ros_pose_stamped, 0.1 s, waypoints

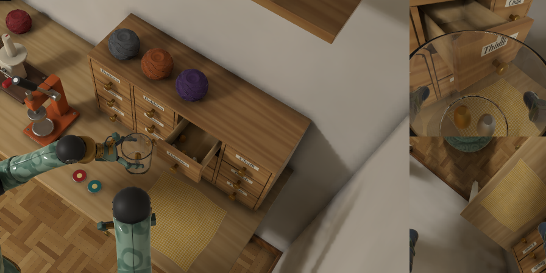R 353 59 421, 0 0 -100, 0 100 0, 83, tips 0 -50 96, 0 49 97. L 383 316 281, 89 5 -46, 9 -99 7, 68, tips 0 39 97, 0 -40 97. Camera 355 -226 1361, 17 45 -87, 98 -19 9
right_pose: {position: {x: 0.3533, y: 0.0587, z: 0.4210}, orientation: {x: 0.000, y: -1.000, z: 0.001, w: 0.001}}
right_gripper: {position: 0.0832}
right_thumb: {thumb_x: 0.0000, thumb_y: -0.0495, thumb_z: 0.0964}
right_index: {index_x: 0.0000, index_y: 0.0490, index_z: 0.0969}
left_pose: {position: {x: 0.3829, y: 0.3156, z: 0.2806}, orientation: {x: 0.853, y: 0.057, z: 0.518, w: 0.006}}
left_gripper: {position: 0.0685}
left_thumb: {thumb_x: 0.0000, thumb_y: 0.0393, thumb_z: 0.0969}
left_index: {index_x: 0.0000, index_y: -0.0401, index_z: 0.0972}

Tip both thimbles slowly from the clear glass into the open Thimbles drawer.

right_pose: {position: {x: 0.3530, y: 0.0588, z: 0.4211}, orientation: {x: 0.000, y: -1.000, z: 0.001, w: 0.000}}
left_pose: {position: {x: 0.3945, y: 0.3006, z: 0.3024}, orientation: {x: 0.860, y: 0.066, z: 0.504, w: 0.035}}
left_gripper: {position: 0.0539}
left_thumb: {thumb_x: 0.0000, thumb_y: 0.0051, thumb_z: 0.0919}
left_index: {index_x: 0.0000, index_y: 0.0104, index_z: 0.0831}
